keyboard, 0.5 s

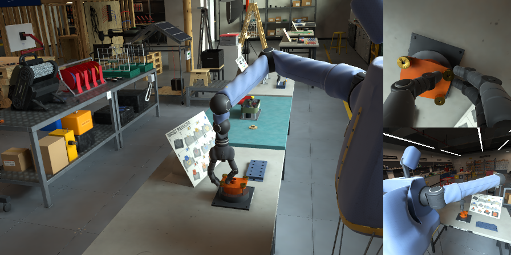R 104 770 1431, 0 100 0, -100 0 5, 22, tips 0 -22 176, 15 22 178, -15 23 178. Base. Camera 871, -2 33 94, 100 5 0

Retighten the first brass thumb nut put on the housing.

> d1 r22 s1 q3 z2 thumb 0 -2 0 index 0 1 0
